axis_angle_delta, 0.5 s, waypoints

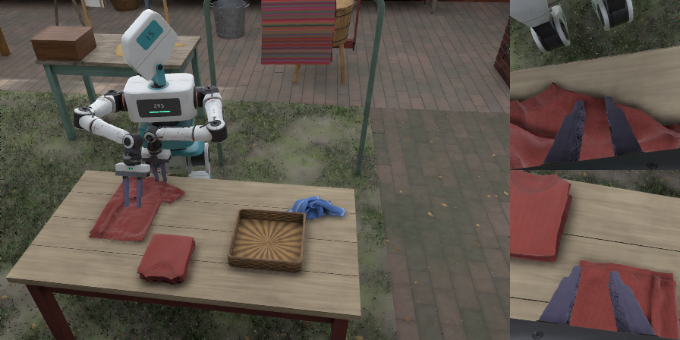R 651 -70 941, 47 -10 -88, -19 -98 0, 41. L 322 -16 809, 0 0 -100, 20 98 0, 30. Base. Camera 2005 397 2106, -80 2 -60, 5 100 -3

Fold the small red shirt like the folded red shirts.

right position: 0.0 0.0 0.0
left position: 1.7 3.1 4.7; rotation: -0.85 -0.53 -0.04 0.2; gripper: 3.7
base: 0.0 0.0 0.0
